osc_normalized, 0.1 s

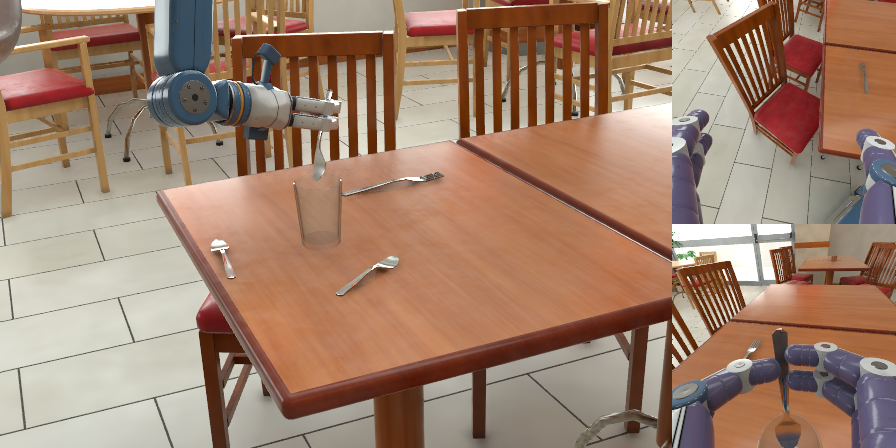R 518 -320 948, 83 -49 -26, -51 -86 0, 3, tips 0 -11 129, 12 9 130, -12 9 130. L 637 234 1113, 61 -45 -65, -61 -79 -1, 126, tips 0 75 145, 12 -74 147, -12 -74 147. Camera -619 -856 1289, 84 39 -38, 41 -91 -5

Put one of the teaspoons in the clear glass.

[-0.001, 0.003, -0.080, -0.019, -0.021, 0.000, 1.00, 0.000, 0.000, 0.000, 0.000, 0.000, 0.000, 0.000, 0.000, 0.000, 0.000, 0.000, 0.000, 0.000, 0.000, 0.000, -1.00, 0.000, 0.000, 0.000, 0.000, 0.000, 0.000, 0.000, 0.000, 0.000]
